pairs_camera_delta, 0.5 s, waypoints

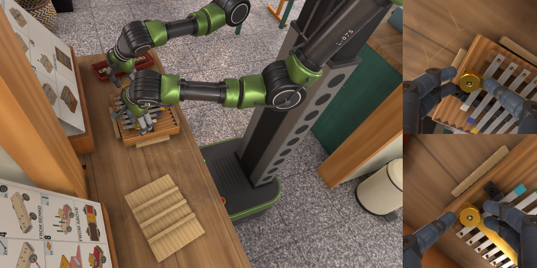R -279 -175 981, -10 57 81, 96 26 -6, 34, tips 0 -26 145, 12 25 146, -12 25 146. L -209 -30 886, -10 58 81, -72 -60 34, 34, tips 0 26 145, 12 -25 146, -12 -25 146. Base. Camera 808, 12 -58 -81

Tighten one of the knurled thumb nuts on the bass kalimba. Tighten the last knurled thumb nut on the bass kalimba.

R: position x=-1 y=+0 z=-1 rotation rx=+3.0 ry=-18.8 rz=-24.8 grip=-16 thumb thumb_x=+0 thumb_y=+11 thumb_z=-2 index index_x=+0 index_y=-9 index_z=-2 middle middle_x=+0 middle_y=-9 middle_z=-2 | L: position x=-1 y=-1 z=+0 rotation rx=+3.9 ry=-18.7 rz=-24.7 grip=-27 thumb thumb_x=+0 thumb_y=-11 thumb_z=-2 index index_x=+0 index_y=+10 index_z=-2 middle middle_x=+0 middle_y=+10 middle_z=-2 | base forward=+0 left=+0 turn_left=+0.0
